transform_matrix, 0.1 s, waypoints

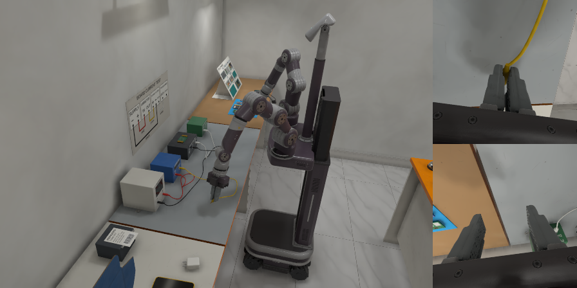R 295 -348 960, 43 0 -90, 0 100 0, 60. L 341 531 873, 9 27 -96, -94 35 0, 9. Base. Camera 48 1699 1869, 21 -84 -50, -97 -25 2
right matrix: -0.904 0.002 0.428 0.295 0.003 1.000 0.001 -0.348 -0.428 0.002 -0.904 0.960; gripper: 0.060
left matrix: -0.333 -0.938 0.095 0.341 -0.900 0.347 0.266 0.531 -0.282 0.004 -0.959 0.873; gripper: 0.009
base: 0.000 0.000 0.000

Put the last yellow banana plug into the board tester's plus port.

right matrix: -0.904 0.002 0.427 0.295 0.003 1.000 0.003 -0.348 -0.427 0.004 -0.904 0.960
left matrix: -0.533 -0.832 0.153 0.376 -0.799 0.554 0.232 0.458 -0.278 0.001 -0.961 0.875; gripper: 0.000
